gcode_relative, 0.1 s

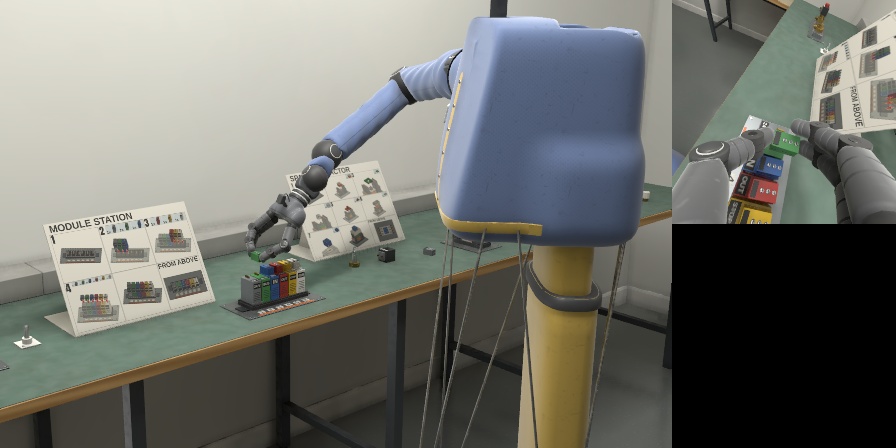R 637 -269 156, 54 48 -69, 79 -56 23, 24, tips 0 -24 176, 15 18 176, -15 28 178. Base. Camera 333 2079 853, 4 -97 -25, -100 -4 1

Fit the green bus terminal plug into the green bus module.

G91 G1 X-0.5 Y0.9 Z-1.6 A0.0 B0.0 C0.0 S7.2
M100 (thumb) 0.0 1.0 0.0
M100 (index) 0.0 -1.2 -0.1
M100 (middle) 0.0 -1.1 0.0
